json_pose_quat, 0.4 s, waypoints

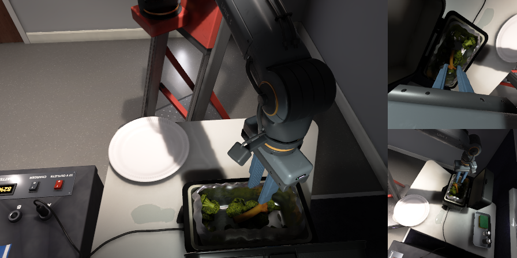R 237 741 193, 0 0 -100, -14 -99 0, 29. Camera 504 909 728, -35 -54 -76, -84 55 0
{"arm": {"position": [0.237, 0.741, 0.193], "rotation": [0.002, 0.998, -0.069, 0.001], "gripper": 0.029}}

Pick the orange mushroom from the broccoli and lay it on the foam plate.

{"arm": {"position": [0.236, 0.744, 0.163], "rotation": [0.002, 0.999, -0.037, 0.002]}}
